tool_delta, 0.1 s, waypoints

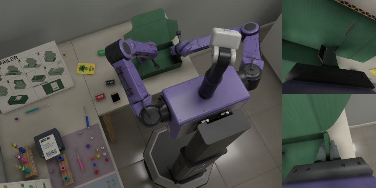R 199 1489 956, -21 83 51, 93 0 37, 14. L 21 1479 879, -13 94 31, -87 4 -49, 0. Base. Camera 2321, 0 91 40, 100 0 0

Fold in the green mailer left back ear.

R499500502500503499490 L492489504501500515500 B500500499
